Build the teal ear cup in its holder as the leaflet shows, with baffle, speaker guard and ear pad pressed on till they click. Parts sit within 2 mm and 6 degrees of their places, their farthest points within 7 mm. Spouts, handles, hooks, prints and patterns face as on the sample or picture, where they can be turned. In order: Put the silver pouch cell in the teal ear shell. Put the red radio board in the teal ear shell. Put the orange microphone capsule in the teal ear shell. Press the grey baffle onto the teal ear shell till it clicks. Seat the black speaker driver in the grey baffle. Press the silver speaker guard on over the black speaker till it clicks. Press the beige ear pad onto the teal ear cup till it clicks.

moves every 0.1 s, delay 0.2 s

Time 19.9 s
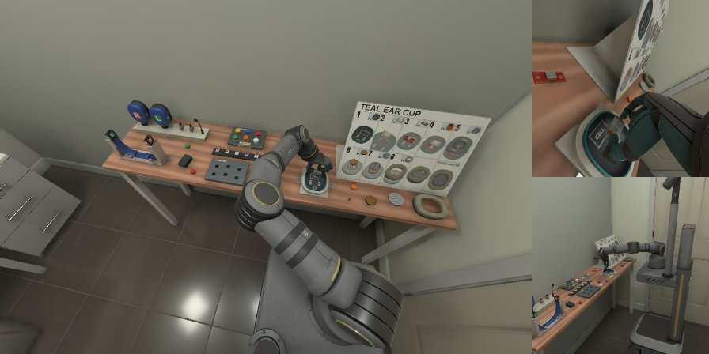C556 R549661366500600500599500488018t514517591i514559591m505537554e495593296

R502521502
R502520501500502502500
R501516500500501502500
R501512500
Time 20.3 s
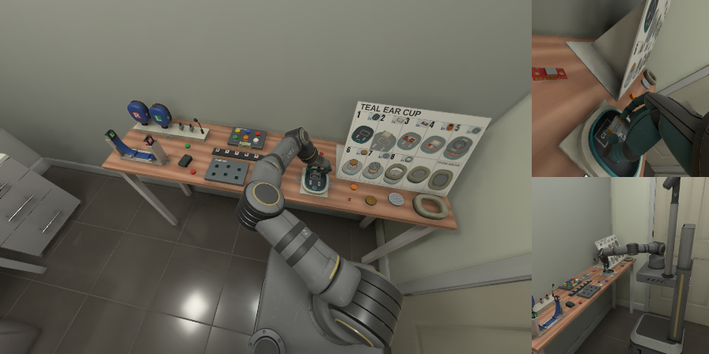C556 R549665367499600500599501485018t514517591i514559591m505537554e495596298

R501507500501500502500
hold
R501502500500500502500
Rt499503498i500496499
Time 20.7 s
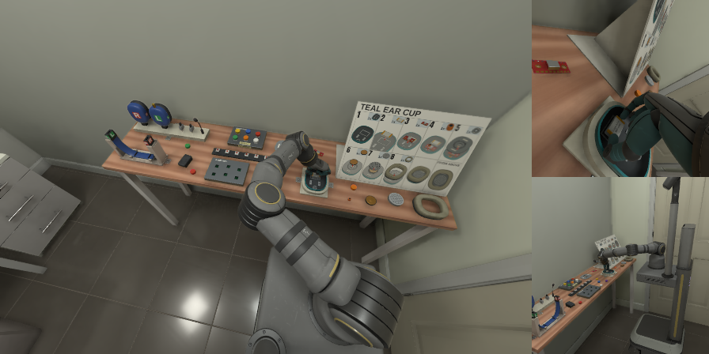C556 R550670367497600501599503484018t514517591i514559591m505537554e496598299

hold
hold
R501500500t500502499i501497499
R501499499t500501500i500499500
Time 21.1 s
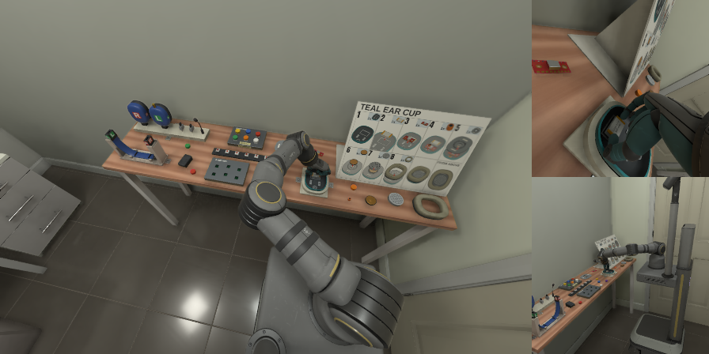C556 R550670367496600501599504484018t514517591i514559591m505537554e496597299

R501498499t500499500i500500499
R501498500t500498500i500501500
R501496500t500497500i500502500
R501496500t499496500i499505500m500500502
